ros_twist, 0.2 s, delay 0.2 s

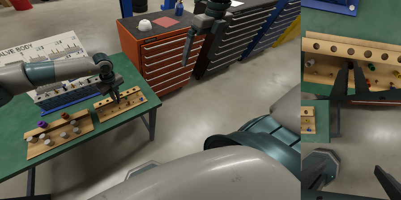R 454 -397 287, 0 0 -100, 0 -100 0, 128. L 569 -1 37, 0 0 -100, 42 -91 0, 14. Base. Camera 123 -30 583, 55 -23 -80, -39 -92 0

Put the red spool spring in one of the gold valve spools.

right_twist: {linear: {x: 0.000, y: 0.000, z: 0.000}, angular: {x: 0.00, y: 0.00, z: 0.00}}
right_gripper: {position: 0.128}
left_twist: {linear: {x: 0.033, y: 0.070, z: 0.109}, angular: {x: 0.00, y: 0.00, z: 0.00}}
left_gripper: {position: 0.000}
cmd_vel: {linear: {x: 0.000, y: 0.000}, angular: {z: 0.00}}
